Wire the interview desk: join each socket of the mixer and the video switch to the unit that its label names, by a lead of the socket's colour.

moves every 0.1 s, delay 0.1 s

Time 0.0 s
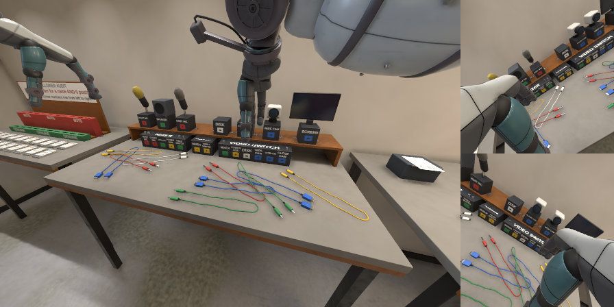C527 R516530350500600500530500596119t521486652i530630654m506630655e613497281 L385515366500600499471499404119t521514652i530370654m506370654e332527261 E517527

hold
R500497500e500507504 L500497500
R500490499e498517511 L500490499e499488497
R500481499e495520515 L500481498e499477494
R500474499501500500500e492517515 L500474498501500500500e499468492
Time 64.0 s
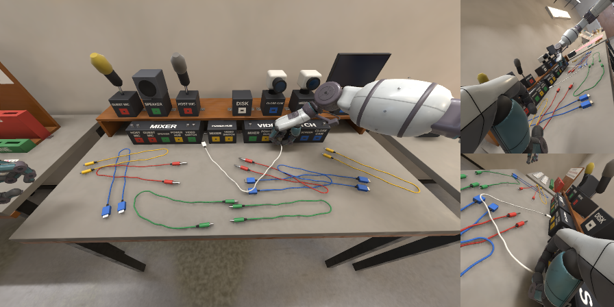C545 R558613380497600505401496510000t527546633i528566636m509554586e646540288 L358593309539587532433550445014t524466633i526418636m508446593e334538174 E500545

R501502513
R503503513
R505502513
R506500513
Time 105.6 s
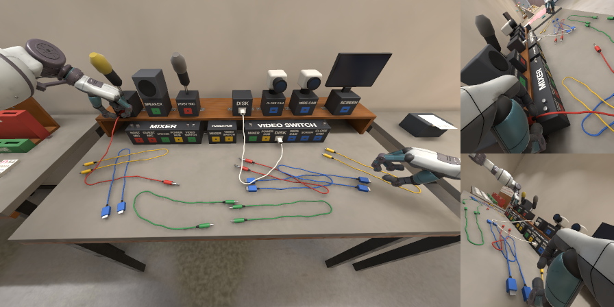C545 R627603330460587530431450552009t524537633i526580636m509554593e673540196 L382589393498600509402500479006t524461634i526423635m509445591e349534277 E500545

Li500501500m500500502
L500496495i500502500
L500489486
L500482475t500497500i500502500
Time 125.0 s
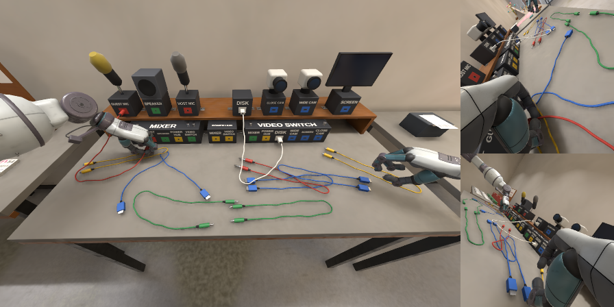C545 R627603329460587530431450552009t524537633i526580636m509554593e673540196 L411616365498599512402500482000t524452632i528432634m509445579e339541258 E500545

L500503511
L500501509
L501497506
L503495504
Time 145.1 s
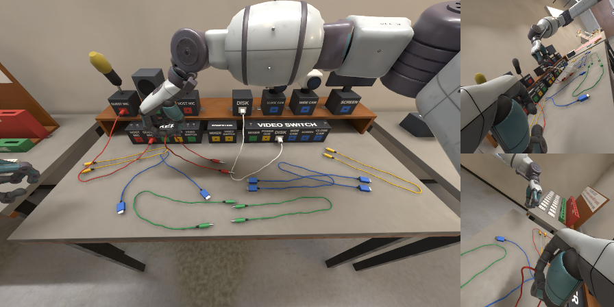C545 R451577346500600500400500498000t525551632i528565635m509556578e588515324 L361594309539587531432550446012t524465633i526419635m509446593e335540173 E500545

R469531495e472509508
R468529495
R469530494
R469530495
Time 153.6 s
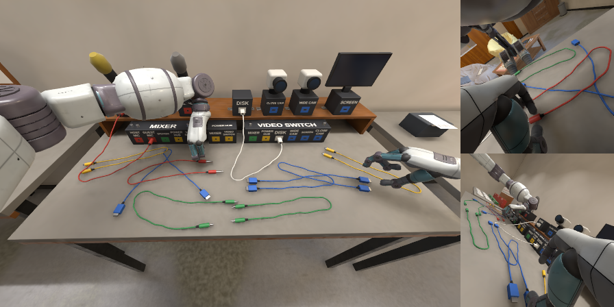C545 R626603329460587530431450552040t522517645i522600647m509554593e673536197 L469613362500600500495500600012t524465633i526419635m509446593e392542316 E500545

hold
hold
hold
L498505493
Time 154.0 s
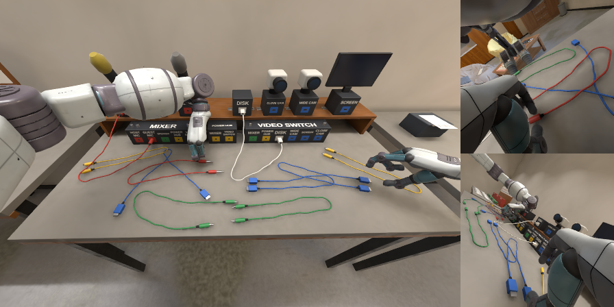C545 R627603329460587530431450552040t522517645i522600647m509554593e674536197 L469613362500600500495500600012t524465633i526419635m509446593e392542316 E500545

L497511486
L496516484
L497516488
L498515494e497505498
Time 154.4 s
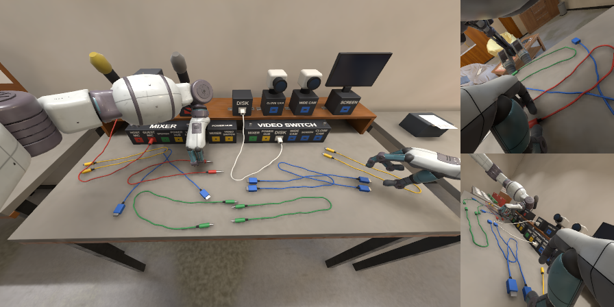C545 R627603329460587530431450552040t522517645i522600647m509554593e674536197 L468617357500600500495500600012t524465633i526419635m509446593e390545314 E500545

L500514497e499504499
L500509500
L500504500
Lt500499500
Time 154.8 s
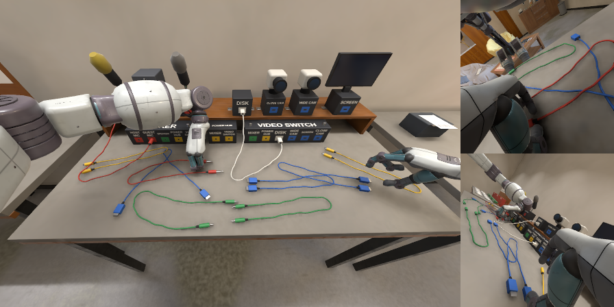C545 R627603329460587530431450552040t522517645i522600647m509554593e673536197 L467621356500600500495500600011t524464633i526419634m509446593e389546314 E500545

Lt500495500i500503501
hold
hold
Li500503501
Lt500499500
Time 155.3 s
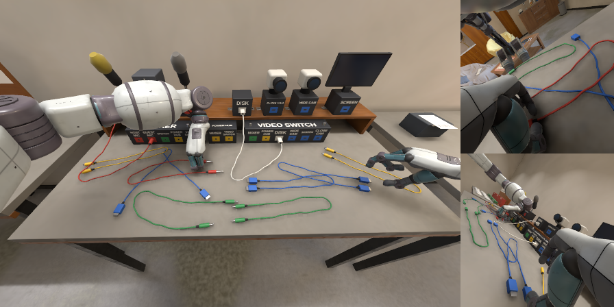C545 R627603329460587530431450552040t522517645i522600647m509554593e673536197 L467621356500600500495500600005t524460633i527422634m509446593e389546314 E500545

Lt500499500i500503501
Lt500497500i500503501
hold
Lt500497500i500503501
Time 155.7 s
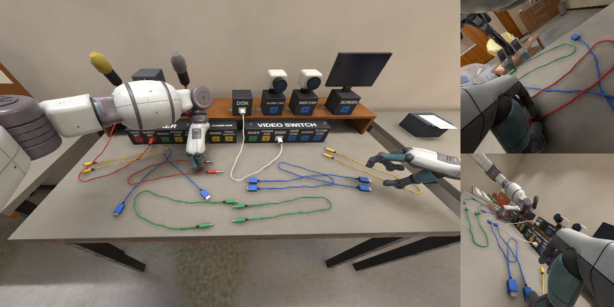C545 R627603329460587530431450552040t522517645i522600647m509554593e673536197 L467621356500600500495500600002t524458633i527425634m509446593e389546314 E500545

Lt500497500i500503501
Lt500497500i500503501
Lt500497500i500503501
Lt500497500i500503501
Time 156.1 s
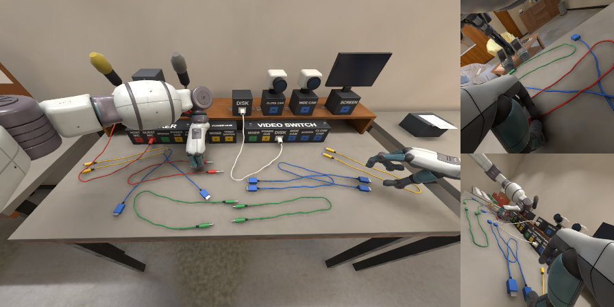C545 R627603329460587530431450552040t522517645i522600647m509554593e673536197 L467621356500600500495500600000t524455633i527428634m509446593e389546314 E500545

Lt500496500i500504501
Lt500501500i500499501
Lt500497498i500502499m500500498
Lt501494497i501506498m500501496
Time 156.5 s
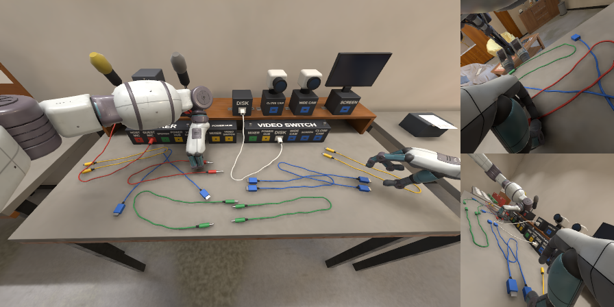C545 R627603329460587530431450552040t522517645i522600647m509554593e673536197 L467621356500600500495500600000t524454633i527430635m509446593e389546314 E500545

L500503501t501491496i501508497
Lm500500496
Lm500500496
Lm500500496
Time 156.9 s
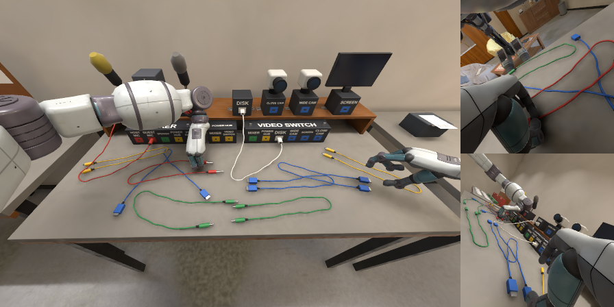C545 R627603329460587530431450552040t522517645i522600647m509554593e673536197 L467621356500600500495500600000t524452633i527431634m509446588e389546314 E500545

Lm500500496
Lm500500496
L500498501
L500490501m500500496
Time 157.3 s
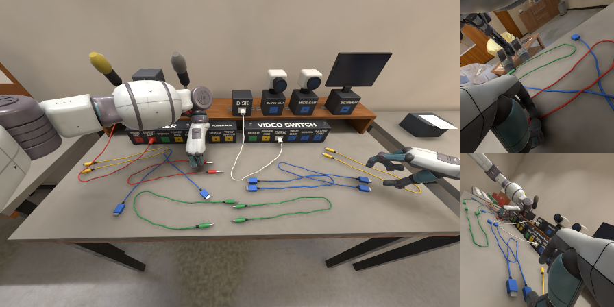C545 R627603329460587530431450552040t522517645i522600647m509554593e673536197 L467621356500600500495500600000t524452633i527431634m509446583e389546314 E500545

L498478499500498499500
L493466496500495499500e488484494
L482465490500488499500m500498498e473482484
L468471483500478498500e454486469
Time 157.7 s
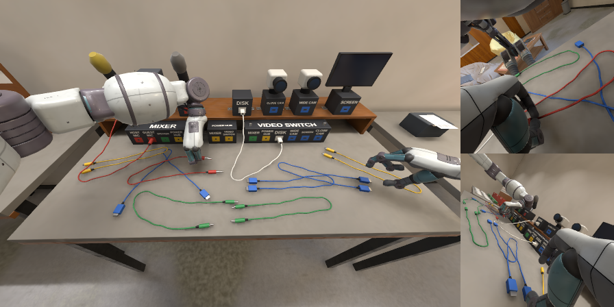C545 R627604329460587530431450552040t522517645i522600647m509554593e673536197 L466612355500600500490500600000t524452633i527431634m509446580e386544312 E500545

L456481476500471498500e439494454
L451483474500468497500e436495445
L451486476500467497500e440497441
L452489481501466497500e444497436
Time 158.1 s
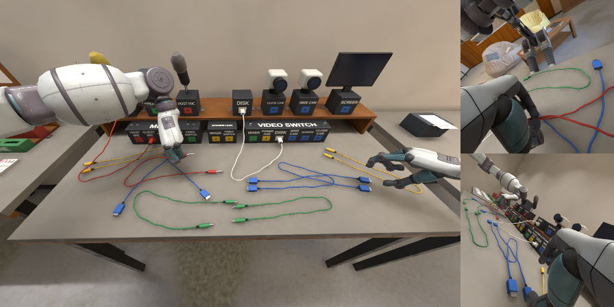C545 R627603329460587530431450552040t522517645i522600647m509554593e674536197 L450603346502600502453499588000t524452633i527431634m509444579e366539297 E500545

L452494487501467497500e453499439
L451497494501467497500e459499439
L451504501501467498500e467501445
L451507509502467498500e473501449
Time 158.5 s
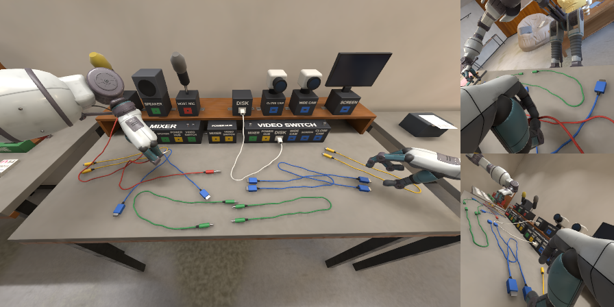C545 R627603329460587530431450552040t522517645i522600647m509554593e673536197 L430601341504600505418500558000t524452633i527431634m509444579e346538272 E500545

L452512515502468499500
L452514521503468499500
L453518524503468499500
L453518527503469500500
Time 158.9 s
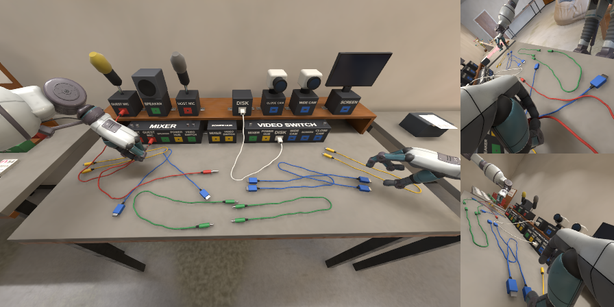C545 R627603329460587530431450552040t522517645i522600647m509554593e673536197 L411606348501600509401500516000t524452633i527431634m509444579e337539254 E500545

L461517527503474500500
L472513528502481500500e499500497
L485510528502489500500e503499509
L495507526
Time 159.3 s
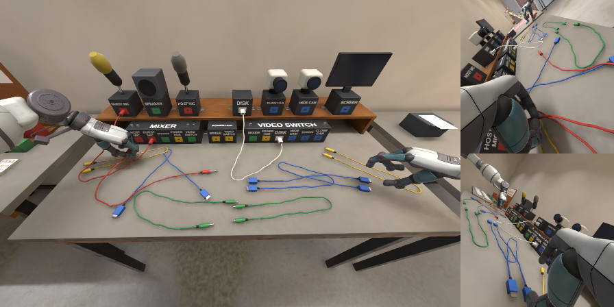C545 R627603329460587530431450552040t522517645i522600647m509554593e674536197 L396612358499599511401500483000t524452633i527431634m509444579e335540248 E500545

L500506519
L501502510
hold
hold
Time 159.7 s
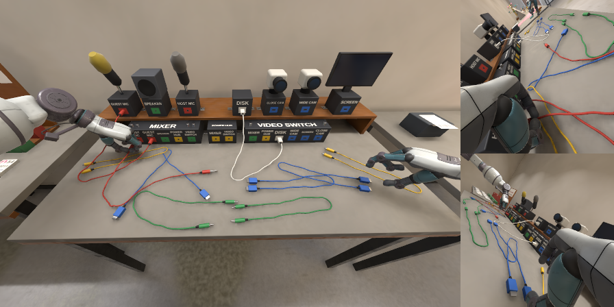C545 R627603329460587530431450552040t522517645i522600647m509554593e673536197 L396613365498599512402500482000t524452633i527431634m509444579e336541253 E500545

hold
L501506502
L502510505
L502510507
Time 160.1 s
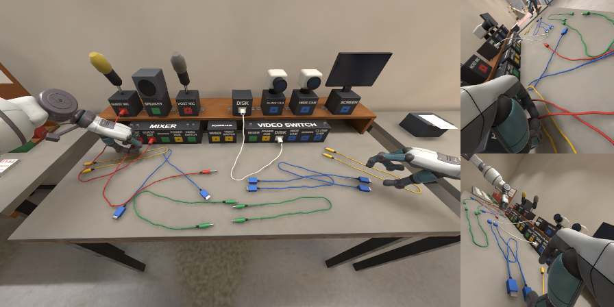C545 R627603329460587530431450552040t522517645i522600647m509554593e673536197 L396615365498599512402500482000t524452633i527431634m509444579e337541253 E500545

L501504509
L501498508
L501495506
hold
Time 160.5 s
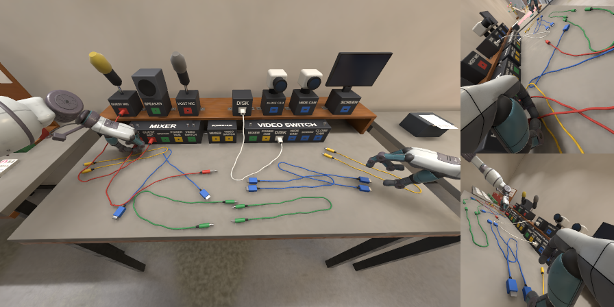C545 R627603329460587530431450552040t522517645i522600647m509554593e673536197 L396616368498599512402500482000t524452633i527431634m509444579e338542256 E500545

hold
hold
L500500505t502491496i502508496
L500500510500499500500t502487493i502512493
L500499514t502486493i502513493
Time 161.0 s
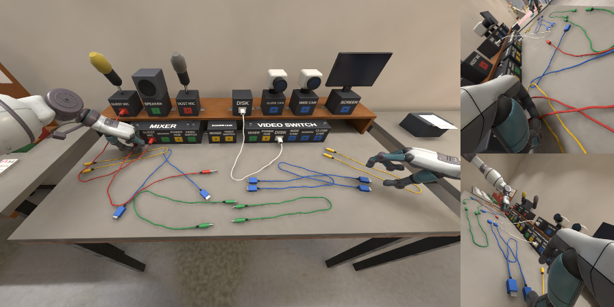C545 R627603329460587530431450552040t522517645i522600647m509554593e673536197 L396615369498599512402500482000t524452633i527431635m509444579e338542257 E500545

L500499514500499500500
L499499514
L498499514
L498498516e506497513
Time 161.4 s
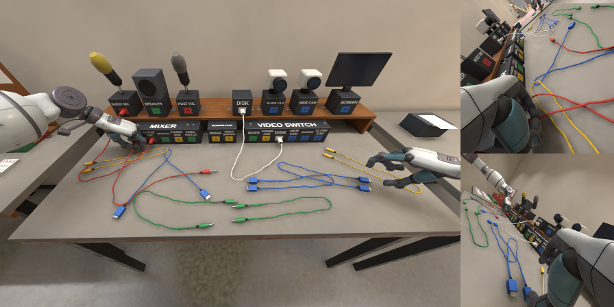C545 R627603329460587530431450552040t522517645i522600647m509554593e673536197 L396615374498599512402500481000t525451633i528432634m509444579e340542262 E500545

L498499516
L498498512
hold
hold
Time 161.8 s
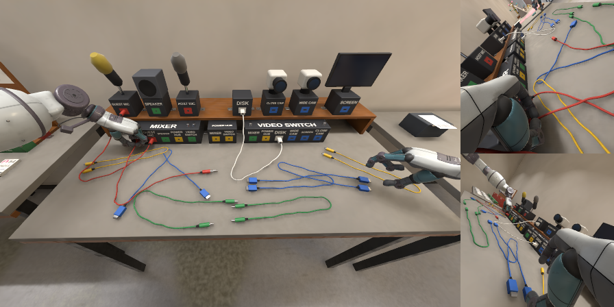C545 R627603329460587530431450552040t522517645i522600647m509554593e673536198 L396615376498599512402500481000t525451633i528432634m509444579e341542265 E500545

R500501502500500500500
hold
hold
L497500504
L496502499
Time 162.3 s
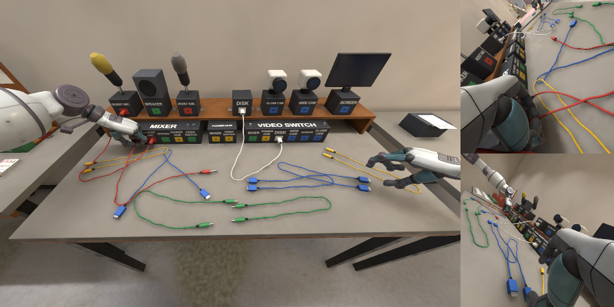C545 R627603329460587530431450552040t522517645i522600647m509554593e673536197 L396615376498599512402500482000t525451633i528432634m509444579e341542264 E500545

L497502498t500492495i501507496m500501503
Lt500503499i500497499m500500507
L498501500t500510501i499490501m500503510
Lt500512501i498490501m500501511
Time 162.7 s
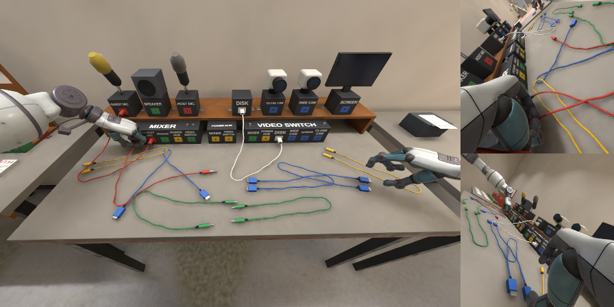C545 R627603329460587530431450552040t522517645i522600647m509554593e673536197 L396615375498599512402500481000t524452632i527431634m509445582e340542262 E500545

Li498491501m500500507
Lt500504500i499496500m500499504
Li500499500
L500498499i500501500
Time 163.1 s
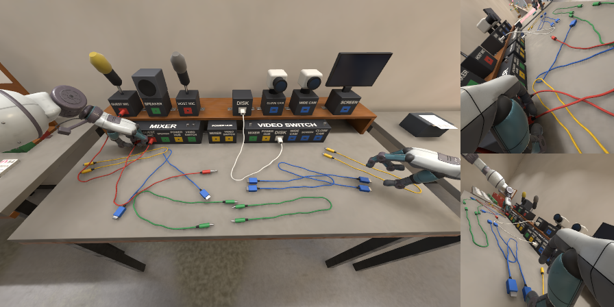C545 R627603329460587530431450552040t522517645i522600647m509554593e673536197 L395615375498599512402500481009t524463633i526420635m509446592e340542262 E500545

L500489495
L502479490500501500500t500502500i500499500
R500500500 L512473486499506500500
L524474484499513500500
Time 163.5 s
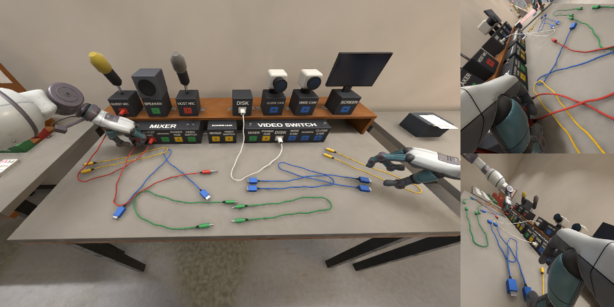C545 R627603329460587530431450552040t522517645i522600647m509554593e673536196 L395611373498599512402500481009t524463633i526421635m509446593e339541260 E500545

L538479485498521500500e508493517
L546483485497526500500e513494526
L551486485497528501500e517495533
L552488485497528501500e519497534
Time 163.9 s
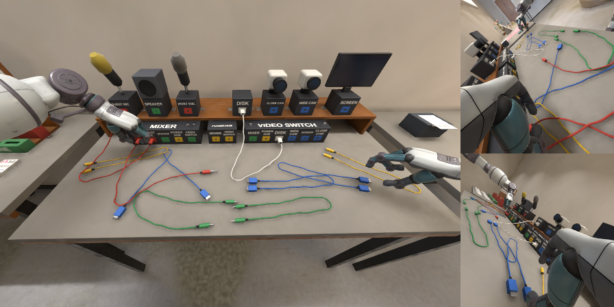C545 R627604329460587530431450552040t522517645i522600647m509554593e673536197 L409603367501599511400500506011t524464633i526419635m509446593e342539265 E500545

L553490484497529501500e523497538
L553492484497530501500e525498538
L553498484497530501500e529499541
L553502485497529501500e531502540
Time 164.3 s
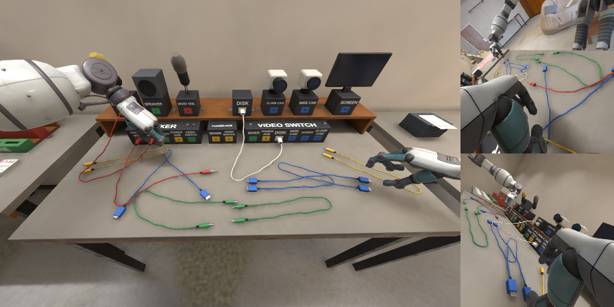C545 R627603329460587530431450552040t522517645i522600647m509554593e673536197 L429598361503600507410499544011t524464633i526419635m509446593e350537278 E500545

L553505485497529502500e534501540
L553509484498529502500e536502539
L552512484498529502500e539504539
L551515484498528502500e543506539
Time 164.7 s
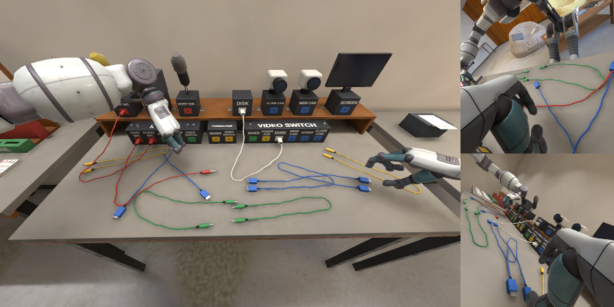C545 R627604329460587530431450552040t522517645i522600647m509554593e673536197 L450600354503600503435500576011t524465633i526419635m509446593e363538294 E500545

L549516485498527502500e544506536
L544518486499524502500e541507531
L529522490500516502500e530509521
L514524495500508501500e514511509
